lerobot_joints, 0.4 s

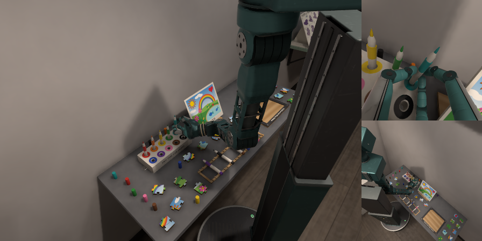R joints 73 -1 65 85 -73 -12, 370 -317 96, 76 -59 -29, -62 -79 -2, 14, tips 0 -20 152, 11 6 151, -11 7 151. Torso joints 817. Base. Camera 204 564 873, 12 -76 -64, -99 -11 -7
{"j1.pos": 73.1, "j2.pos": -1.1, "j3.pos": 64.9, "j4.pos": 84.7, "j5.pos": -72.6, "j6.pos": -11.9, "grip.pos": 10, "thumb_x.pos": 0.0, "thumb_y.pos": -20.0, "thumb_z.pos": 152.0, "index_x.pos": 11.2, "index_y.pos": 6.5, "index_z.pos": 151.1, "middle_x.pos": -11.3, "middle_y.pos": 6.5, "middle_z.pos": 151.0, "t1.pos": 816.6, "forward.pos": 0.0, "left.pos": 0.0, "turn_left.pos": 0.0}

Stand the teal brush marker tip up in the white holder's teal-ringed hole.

{"j1.pos": 73.0, "j2.pos": 0.8, "j3.pos": 58.9, "j4.pos": 86.0, "j5.pos": -72.2, "j6.pos": -16.1, "grip.pos": 0, "thumb_x.pos": 0.0, "thumb_y.pos": -10.2, "thumb_z.pos": 147.9, "index_x.pos": 10.3, "index_y.pos": 0.8, "index_z.pos": 149.5, "middle_x.pos": -12.0, "middle_y.pos": 2.3, "middle_z.pos": 150.6, "t1.pos": 816.6, "forward.pos": 0.3, "left.pos": 0.0, "turn_left.pos": 0.0}
